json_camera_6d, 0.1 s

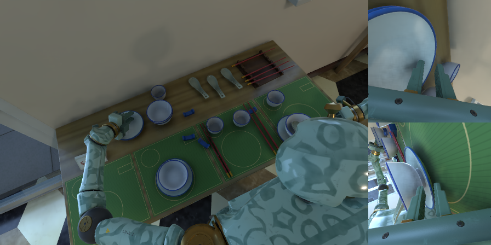R 543 17 789, -84 36 41, 52 31 79, 17. L -246 -29 873, 35 -44 83, 14 -85 -51, 20. Base. Camera 784, -9 -44 -89
{"right": {"position": [0.543, 0.017, 0.789], "rotation": [-0.154, -0.879, 0.451, 0.525, 0.314, 0.791], "gripper": 0.017}, "left": {"position": [-0.246, -0.029, 0.873], "rotation": [-0.927, -0.294, 0.233, 0.140, -0.848, -0.512], "gripper": 0.020}, "base": [0.000, 0.000, 0.000]}

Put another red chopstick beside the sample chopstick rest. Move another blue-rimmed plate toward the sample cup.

{"right": {"position": [0.540, 0.019, 0.791], "rotation": [-0.154, -0.879, 0.452, 0.524, 0.315, 0.791], "gripper": 0.017}, "left": {"position": [-0.246, -0.026, 0.879], "rotation": [-0.928, -0.294, 0.231, 0.141, -0.848, -0.511], "gripper": 0.020}, "base": [0.000, 0.000, 0.000]}
